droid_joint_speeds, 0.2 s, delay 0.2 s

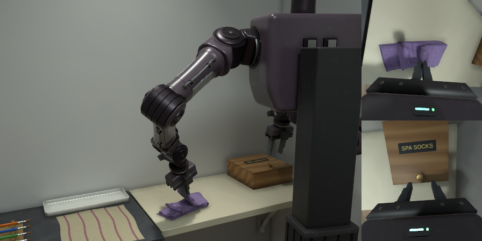R joints -8 2 -15 110 -10 -88 10, 440 -115 156, 23 6 -97, 25 -97 0, 50. L joints -53 45 11 114 -34 -22 92, 267 317 70, 35 -23 -91, 42 -83 37, 4. Torso joints 901. Base. Camera -960 555 601, 96 -17 -20, -18 -98 -1

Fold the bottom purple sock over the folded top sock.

[-0.01, 0.00, 0.01, 0.01, 0.00, 0.00, -0.01, 0.55, 0.14, -0.02, -0.01, -0.42, -0.12, 0.43, 0.02, 0.80, 0.000, 0.000, 0.000, 0.00]
